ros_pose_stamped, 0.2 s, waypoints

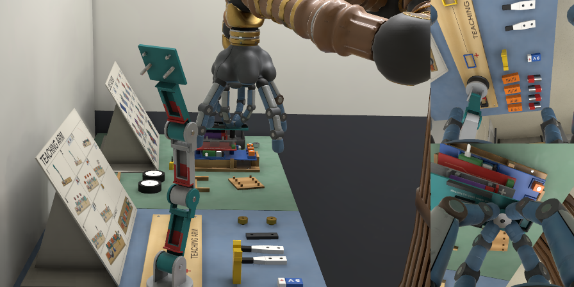R 494 -355 145, 0 0 -100, -91 41 0, 18, tips 0 -19 178, 19 1 178, 0 19 178, -19 0 178. L 480 333 287, 0 0 -100, -78 -63 0, 195, tips 0 110 179, 110 0 179, 0 -110 179, -110 0 179. Base. Camera 506 1751 652, 2 -96 -27, -100 -2 2
right_pose: {position: {x: 0.4943, y: -0.3553, z: 0.1448}, orientation: {x: -0.545, y: 0.838, z: -0.002, w: 0.000}}
right_gripper: {position: 0.0178}
right_thumb: {thumb_x: 0.0000, thumb_y: -0.0187, thumb_z: 0.1776}
right_index: {index_x: 0.0187, index_y: 0.0010, index_z: 0.1778}
right_middle: {middle_x: -0.0003, middle_y: 0.0187, middle_z: 0.1785}
right_ring: {ring_x: -0.0185, ring_y: 0.0004, ring_z: 0.1781}
left_pose: {position: {x: 0.4796, y: 0.3328, z: 0.2869}, orientation: {x: 0.902, y: -0.432, z: 0.001, w: 0.002}}
left_gripper: {position: 0.1954}
left_thumb: {thumb_x: 0.0000, thumb_y: 0.1098, thumb_z: 0.1788}
left_index: {index_x: 0.1098, index_y: 0.0000, index_z: 0.1788}
left_middle: {middle_x: 0.0000, middle_y: -0.1098, middle_z: 0.1788}
left_ring: {ring_x: -0.1098, ring_y: 0.0000, ring_z: 0.1788}
base: {forward: 0.0000, left: 0.0000, turn_left: 0.000}

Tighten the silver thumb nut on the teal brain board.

right_pose: {position: {x: 0.4942, y: -0.3553, z: 0.1452}, orientation: {x: -0.367, y: 0.930, z: 0.001, w: 0.002}}
right_gripper: {position: 0.0035}
right_thumb: {thumb_x: 0.0000, thumb_y: -0.0086, thumb_z: 0.1720}
right_index: {index_x: 0.0018, index_y: 0.0023, index_z: 0.1680}
right_middle: {middle_x: -0.0013, middle_y: 0.0034, middle_z: 0.1702}
right_ring: {ring_x: -0.0035, ring_y: 0.0000, ring_z: 0.1700}
left_pose: {position: {x: 0.4794, y: 0.3325, z: 0.2866}, orientation: {x: 0.902, y: -0.432, z: 0.003, w: 0.002}}
base: {forward: 0.0000, left: -0.0001, turn_left: 0.000}
